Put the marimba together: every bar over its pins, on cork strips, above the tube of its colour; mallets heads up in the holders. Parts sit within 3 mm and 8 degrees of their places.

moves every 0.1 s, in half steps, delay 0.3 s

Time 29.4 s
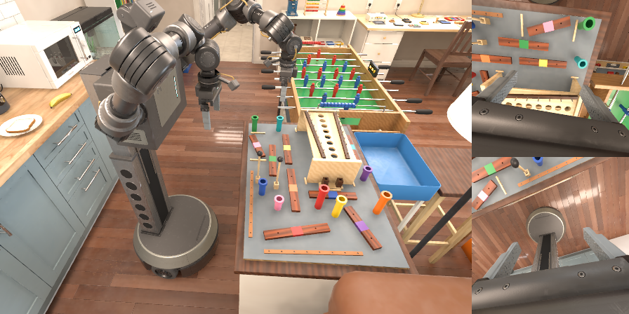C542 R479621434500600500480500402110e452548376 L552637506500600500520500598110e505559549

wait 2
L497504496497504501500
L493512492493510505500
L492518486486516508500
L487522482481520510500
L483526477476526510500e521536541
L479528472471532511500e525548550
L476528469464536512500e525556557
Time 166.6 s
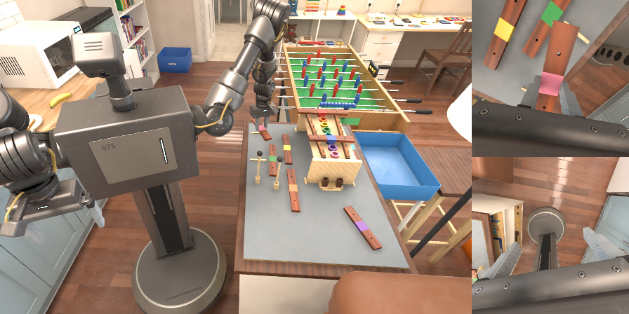C542 R409621325500600500405500468110e346548318 L531679501500600500405500468033e530550475

L581474444500462500500e529492427
L582474443498462499500e514490442
L582474443499460497500
L583474445501460498500
L583472445500462500500
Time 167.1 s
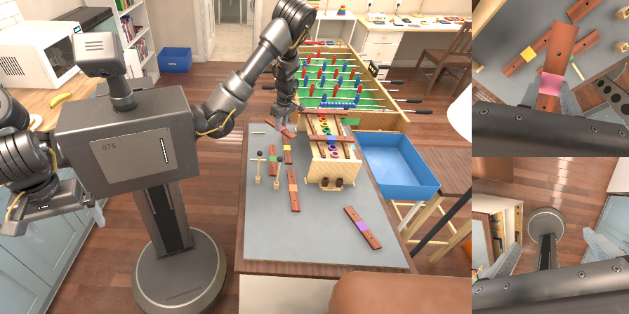C542 R410621325500600500405500468110e346548318 L552670487499600500421500439033e542546453

L583472445498462499500
L584472444499460497500
L583474445501460498500
L584474444500462500500
L581474444500462500500
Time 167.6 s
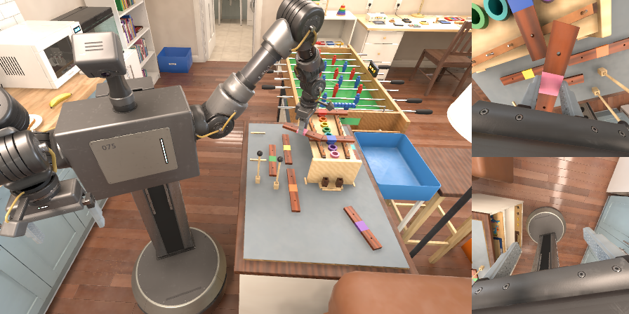C542 R409621325500600500405500468110e346548318 L574663472499600500447500415033e543544441

L584476444498462499500
L580484446498462499500
L561520461500472500500
L536556476501482498500
L515562490
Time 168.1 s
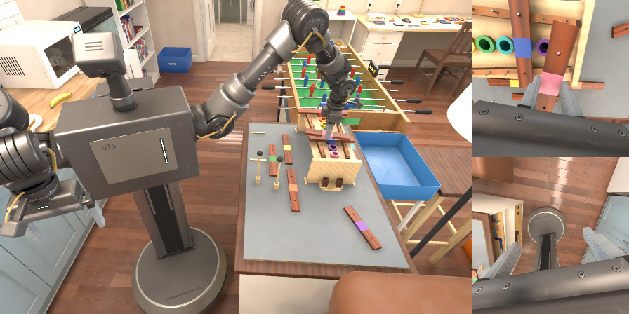C542 R409621325500600500405500468110e346548318 L597656456500600500482500402033e547546436

L504544497
L500520500500500500500
hold
hold
hold
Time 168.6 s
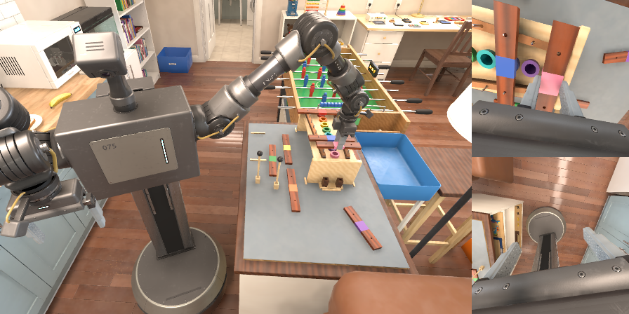C542 R410621325500600500405500468110e346548318 L604666451500600500493500400033e553553437

hold
L497506501
L497510501
L498512499
L498512499
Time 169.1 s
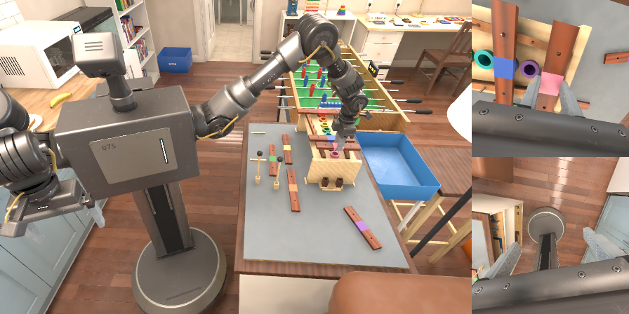C542 R410621325500600500405500468110e346548318 L604667451500600500493500400033e554554437

L498514499
L500516500
L500518500
L500518500
hold
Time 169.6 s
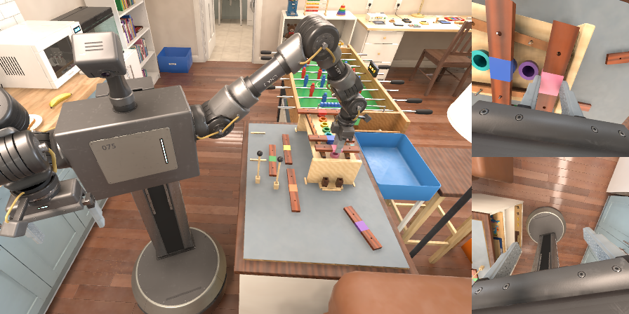C542 R409621325500600500405500468110e346548318 L604670451500600500493500400033e555556437

hold
hold
L498500499500500500510
L500500500500500500508
hold
hold
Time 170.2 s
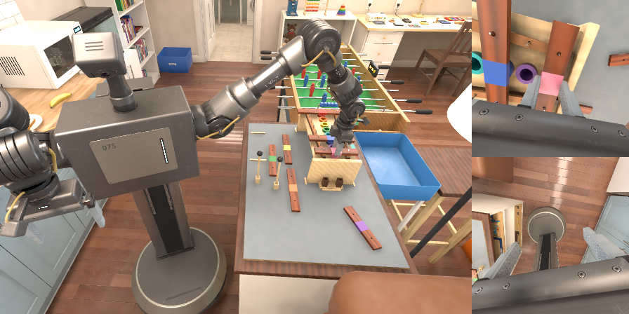C542 R409621325500600500405500468110e346548318 L604673451500600500493500400033e557558438

L497498501
L497484501
L500466500500500500509
L501440494500502500500
L502426485500508500500
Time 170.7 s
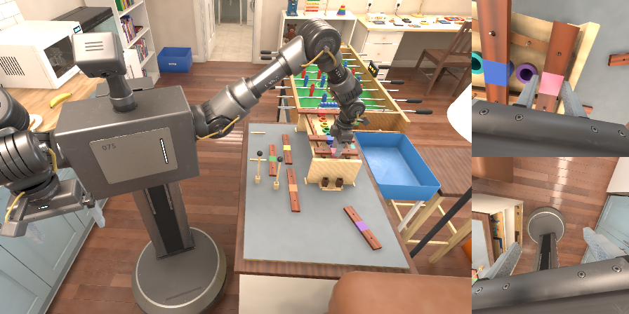C542 R410621325500600500405500468110e346548318 L604673451500600500493500400041e557558438

L506456460500522500500
L513504436500534500500
L519538421500540500500
L521548420500540500500
L519548421500540500500
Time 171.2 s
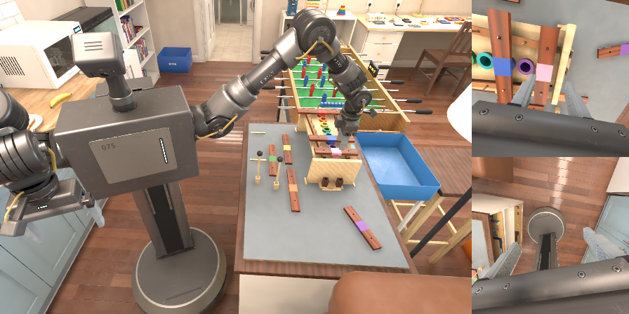C542 R409621325500600500405500468110e346548318 L604661446500600500483500401050e551551434

L515544424500540500500
L513544423498542499500e526538448
L516542422498540499500e523538446
L516544422500540500500
L518546423500540500500
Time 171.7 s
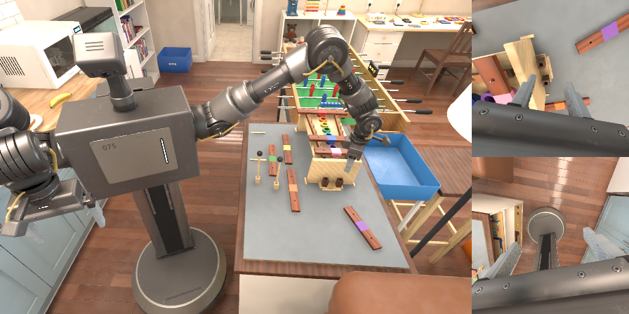C542 R409621325500600500405500468110e346548318 L609674423500600500446500416050e559560419

L516546422500542500500
L516544422498540499500
L516544422498540499500
L516544422498540499500
L517544425500540500500e514550467
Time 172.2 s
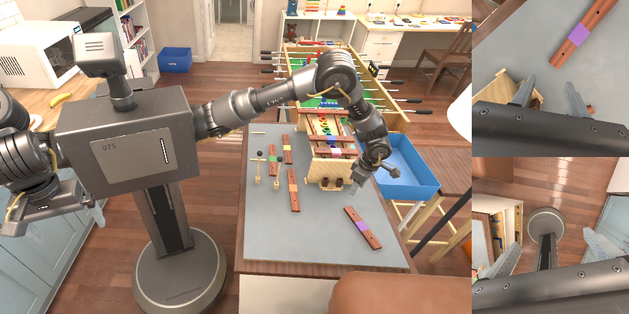C542 R410621325500600500405500468110e346548318 L614686403500600501419500441050e564571406

L515540433500536500500e513546480
L510530449498528499500e511536488
L507518467498518499500e505522491
L503506483e502510497
L498502495500502500500
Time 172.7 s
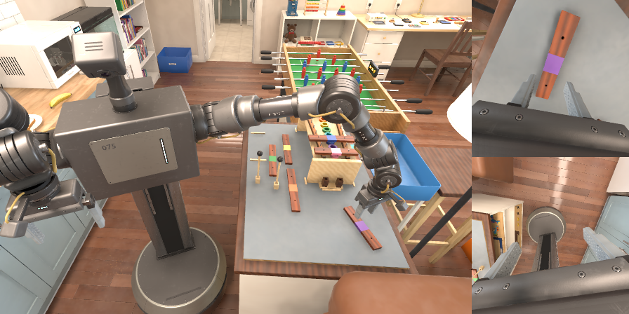C542 R410621325500600500405500468110e346548318 L617696386500600500405500468050e567582398

hold
hold
hold
L502512501
L502526501
L502540501
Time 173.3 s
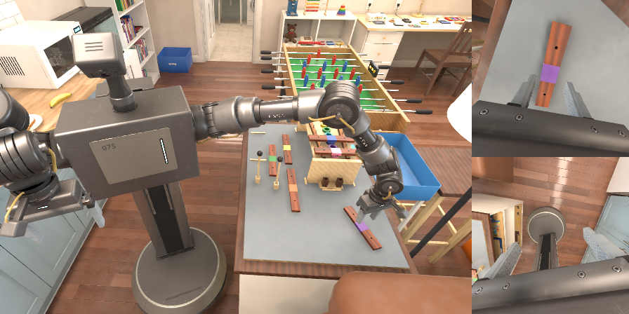C542 R409621325500600500405500468110e346548318 L618698383500600500404500473050e567585397

L502544501
L501538503
L500524500
L500510500
hold
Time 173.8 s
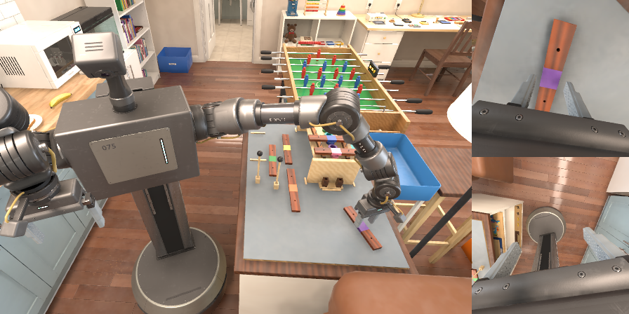C542 R410621325500600500405500468110e346548318 L618706383500600500404500473050e570592396

hold
L500500500500502500475
hold
L500500500500500500500
hold
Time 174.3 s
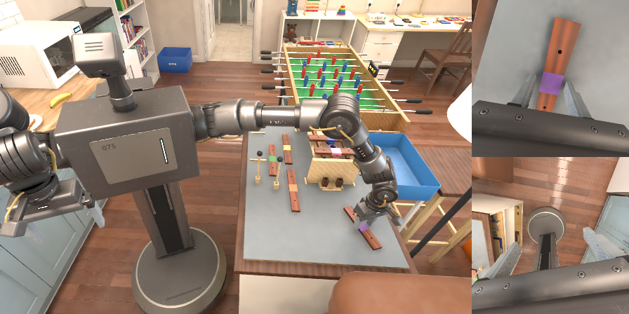C542 R409621325500600500405500468110e346548318 L618708383500600500404500473050e570594396

L497498501
L497486501
L500470500
L500444500
L499422502
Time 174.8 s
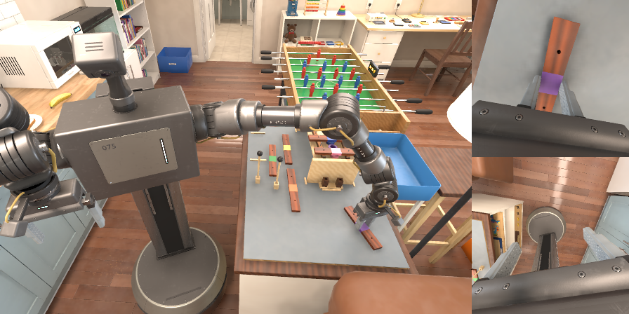C542 R410621325500600500405500468110e346548318 L618708383500600500404500474033e570593396

L496402507500496500500
L496394520500490500500
L491410545500480500500
L486434570501470503500
L485454585501462503500
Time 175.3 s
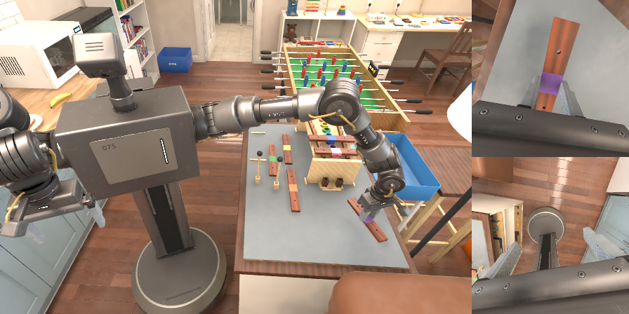C542 R410621325500600500405500468110e346548318 L618693384500600500404500473033e567581398

L485464588500460500500
L484470590500460500500
L485470588502462501500e484468553
L484470587502460501500e483470550
L484470587502460501500e481470551
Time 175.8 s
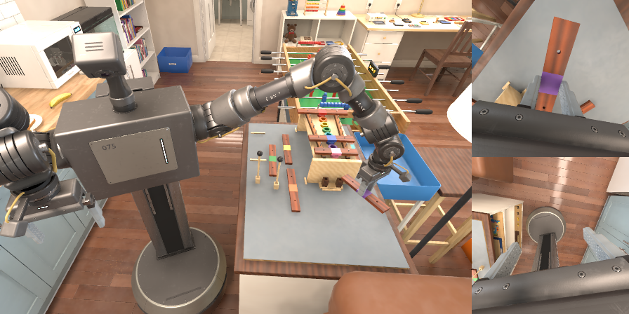C542 R410621325500600500405500468110e346548318 L615675403500600499416500445033e561563416

L484470587500460500500
L484468590500460500500
L484468590502460501500
L483468589502462501500
L484470587500462500500
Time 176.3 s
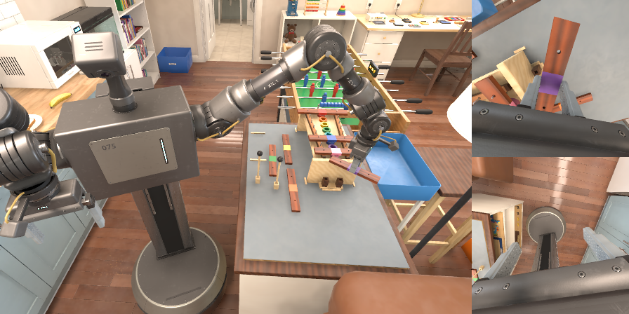C542 R409621325500600500405500468110e346548318 L611668423500600499438499422033e557557427

L484470587500460500500
L484470587502460501500
L485474585502462501500
L488504571500468500500
L492534551501478498500
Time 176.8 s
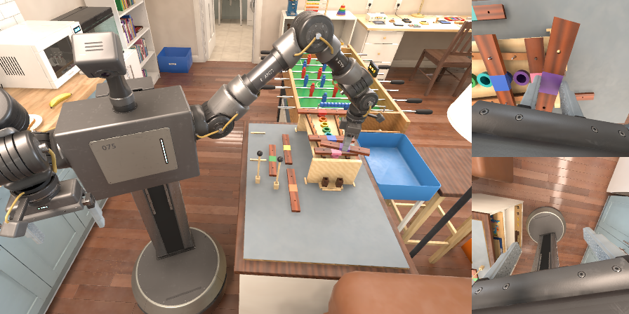C542 R409621325500600500405500468110e346548318 L607660448500600499473499404033e550551444

L497546526502488501500
L500538509
L500522500
hold
hold
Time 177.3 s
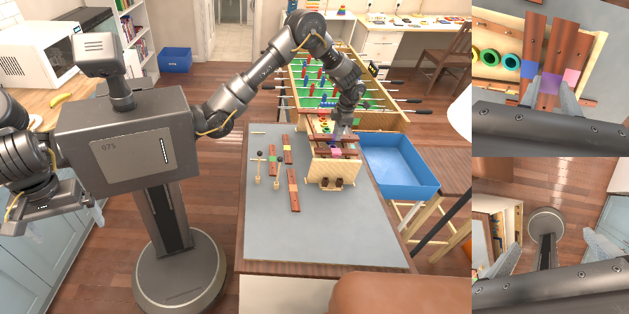C542 R409621325500600500405500468110e346548318 L605664462499600500494500400033e551556452

hold
L500500500
L501504498
L499508497
L498508499
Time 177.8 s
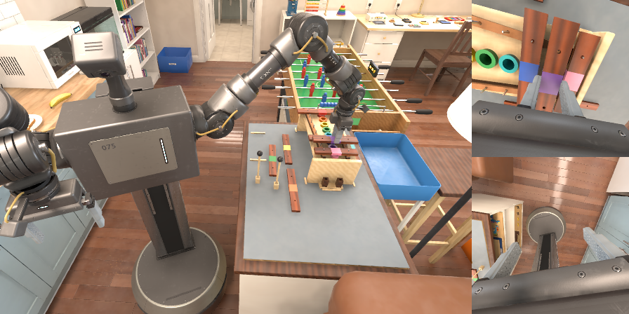C542 R409621325500600500405500468110e346548318 L605666462499600500493500400033e551556452

L498508499
L500510500
L500512500
L500514500
L500514500
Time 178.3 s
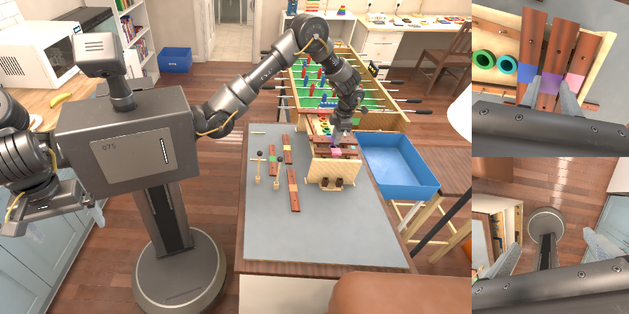C542 R409621325500600500405500468110e346548318 L605668462499600500493500400033e552557452

L500512500
hold
hold
hold
L498500499501500498510
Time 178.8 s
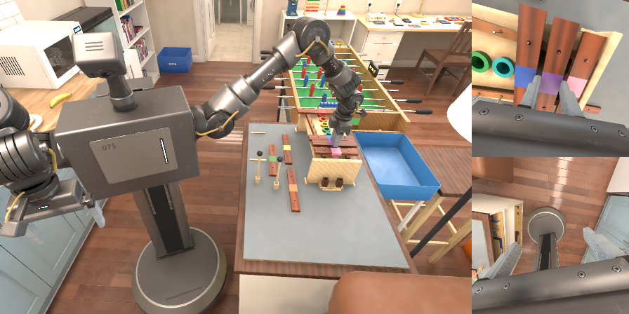C542 R409621325500600500405500468110e346548318 L605672462499600500493500400033e554559453

L497500501501500498508
hold
L500498500
L500492496
L500482496
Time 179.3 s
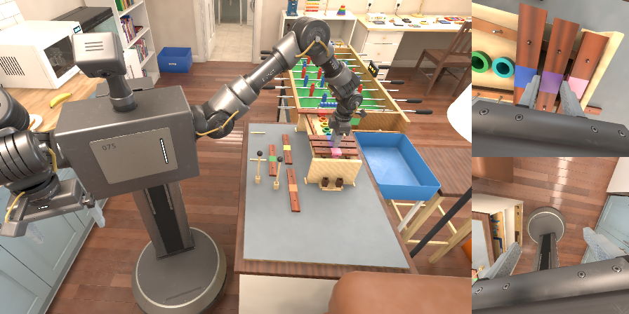C542 R410621325500600500405500468110e346548318 L605672462500600501494501400041e554559453

L497466496e487480490
L499446497e479470488
L500442500e476468489
L498454499e481476494
L497474501e489486496
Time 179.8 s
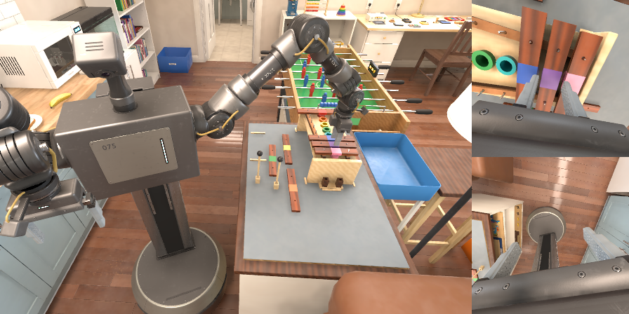C542 R410621325500600500405500468110e346548318 L605667462500600501493501400041e552557452

L502488501
L502498501
hold
hold
B500500499
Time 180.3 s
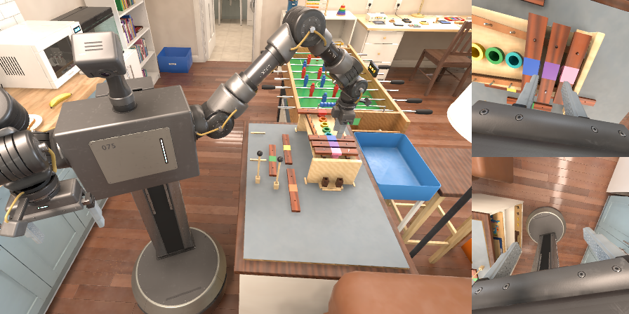C542 R409621325500600500405500468110e346548318 L605659462500600500493500400041e548551450

B500500491
B500500475
R498500499 L499500497 B500500458
L498498495500502500500 B500500445
L497496494 B500500437
